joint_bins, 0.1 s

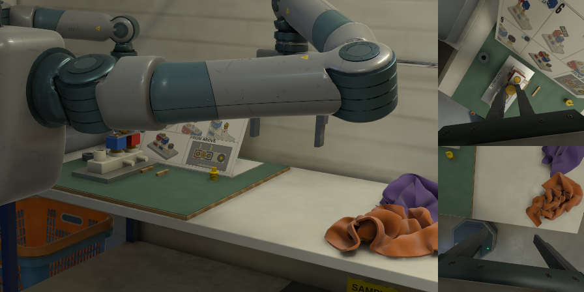R joints 115 78 -91 124 -72 107 -131, 417 -434 220, 0 0 -100, 0 -100 0, 128. L joints 102 30 -97 97 -80 88 -72, 622 132 127, 0 0 -100, 68 -73 0, 26. Torso joints 546. Base. Camera -775 -967 495, 84 49 -23, 51 -86 4

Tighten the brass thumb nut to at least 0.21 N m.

128 128 128 128 128 128 128 255 126 128 130 128 127 130 85 0 128 128 128 128
